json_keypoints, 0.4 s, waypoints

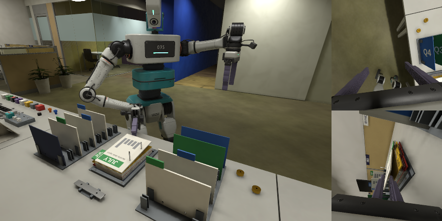R 379 -273 73, 90 -41 -10, -9 4 -99, 16. L 520 201 302, 0 0 -100, 49 -87 0, 128. Base. Camera 1130 -510 512, -81 45 -38, 48 87 1
{"right": {"points": [270.7, -223.4, 85.7, 380.9, -273.8, 91.3, 377.5, -272.3, 55.3]}, "left": {"points": [520.1, 200.4, 421.7, 556.2, 135.9, 301.6, 484.0, 265.1, 301.8]}, "base": [0.0, 0.0, 0.000]}

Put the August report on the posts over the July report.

{"right": {"points": [296.9, -265.7, 198.0, 417.5, -285.7, 200.6, 408.0, -293.2, 155.0]}, "left": {"points": [520.0, 200.5, 421.5, 556.1, 136.0, 301.4, 484.0, 265.2, 301.6]}}
